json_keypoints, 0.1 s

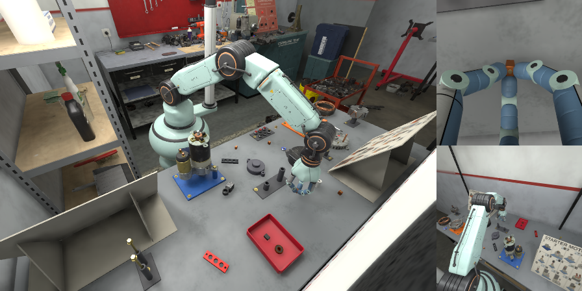R 587 196 52, 0 0 -100, 58 82 0, 6, tips 0 -12 146, 11 7 146, -6 4 146. Base. Camera 803 -302 658, -64 41 -65, 55 84 -1
{"arm": {"points": [586.7, 195.8, 172.1, 579.4, 185.6, 52.0, 594.1, 206.5, 52.1], "thumb": [0.0, -11.7, 146.3], "index": [11.1, 7.2, 146.2], "middle": [-6.4, 3.8, 145.8]}, "base": [0.0, 0.0, 0.000]}

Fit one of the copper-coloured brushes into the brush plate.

{"arm": {"points": [586.7, 195.8, 184.0, 580.6, 188.2, 64.0, 593.0, 203.9, 64.1], "thumb": [0.0, -7.2, 144.4], "index": [6.3, 2.5, 143.1], "middle": [-3.4, 2.1, 144.0]}, "base": [-0.1, 0.1, 0.000]}
